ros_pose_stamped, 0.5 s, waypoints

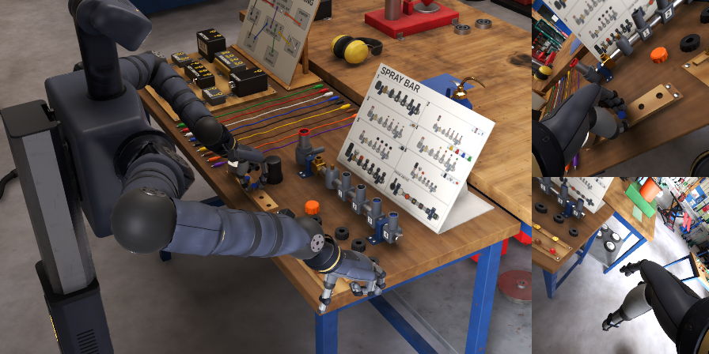R 335 -470 1021, 0 0 -100, 100 1 0, 96, tips 15 -12 123, 24 105 124, 6 106 125, -10 40 66, -22 39 59. L 423 144 891, 2 0 -100, -100 -1 -2, 18, tips 15 -30 124, 24 -63 125, 6 -63 125, -9 -40 66, -22 -39 60. Base. Camera -232 -1348 1985, 35 76 -55, 89 -45 -5
right_pose: {position: {x: 0.3351, y: -0.4696, z: 1.0214}, orientation: {x: 0.705, y: 0.709, z: 0.001, w: 0.000}}
right_gripper: {position: 0.0960}
right_thumb: {thumb_x: 0.0151, thumb_y: -0.0123, thumb_z: 0.1230}
right_index: {index_x: 0.0238, index_y: 0.1054, index_z: 0.1243}
right_middle: {middle_x: 0.0062, middle_y: 0.1063, middle_z: 0.1253}
right_ring: {ring_x: -0.0098, ring_y: 0.0399, ring_z: 0.0660}
right_little: {little_x: -0.0216, little_y: 0.0386, little_z: 0.0593}
left_pose: {position: {x: 0.4228, y: 0.1445, z: 0.8911}, orientation: {x: -0.711, y: 0.703, z: -0.006, w: 0.005}}
left_gripper: {position: 0.0181}
left_thumb: {thumb_x: 0.0147, thumb_y: -0.0298, thumb_z: 0.1240}
left_index: {index_x: 0.0236, index_y: -0.0627, index_z: 0.1254}
left_middle: {middle_x: 0.0062, middle_y: -0.0630, middle_z: 0.1254}
left_ring: {ring_x: -0.0095, ring_y: -0.0399, ring_z: 0.0661}
left_little: {little_x: -0.0216, little_y: -0.0393, little_z: 0.0596}
base: {forward: 0.0000, left: 0.0000, turn_left: 0.000}

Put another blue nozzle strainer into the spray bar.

right_pose: {position: {x: 0.3352, y: -0.4698, z: 1.0212}, orientation: {x: 0.705, y: 0.709, z: 0.001, w: 0.000}}
right_thumb: {thumb_x: 0.0149, thumb_y: -0.0120, thumb_z: 0.1231}
right_index: {index_x: 0.0231, index_y: 0.1056, index_z: 0.1243}
right_middle: {middle_x: 0.0059, middle_y: 0.1063, middle_z: 0.1253}
right_ring: {ring_x: -0.0098, ring_y: 0.0400, ring_z: 0.0660}
right_little: {little_x: -0.0215, little_y: 0.0386, little_z: 0.0592}
left_pose: {position: {x: 0.4228, y: 0.1445, z: 0.8913}, orientation: {x: -0.711, y: 0.703, z: -0.006, w: 0.006}}
left_gripper: {position: 0.0031}
left_thumb: {thumb_x: 0.0148, thumb_y: -0.0363, thumb_z: 0.1241}
left_index: {index_x: 0.0237, index_y: -0.0532, index_z: 0.1255}
left_middle: {middle_x: 0.0062, middle_y: -0.0534, middle_z: 0.1255}
left_ring: {ring_x: -0.0095, ring_y: -0.0399, ring_z: 0.0654}
left_little: {little_x: -0.0215, little_y: -0.0393, little_z: 0.0597}
base: {forward: -0.0002, left: 0.0000, turn_left: 0.000}
